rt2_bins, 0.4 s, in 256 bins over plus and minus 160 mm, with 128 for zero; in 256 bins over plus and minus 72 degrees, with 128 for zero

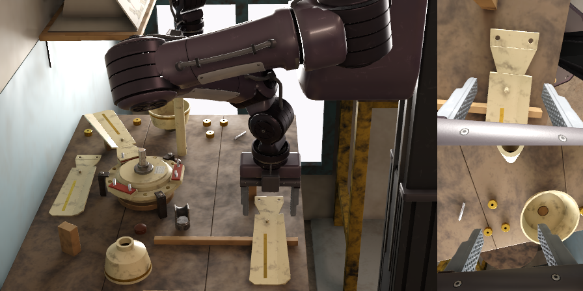R 361 -353 142, -1 0 -100, 99 -17 -1, 67. L 185 24 48, 1 -11 -99, -100 0 -1, 80. Base. Camera 196 1172 861, 6 -86 -50, -100 -5 -3

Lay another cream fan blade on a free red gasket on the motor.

0 128 128 128 128 128 128 99 128 126 110 128 128 128 69 128 128 128
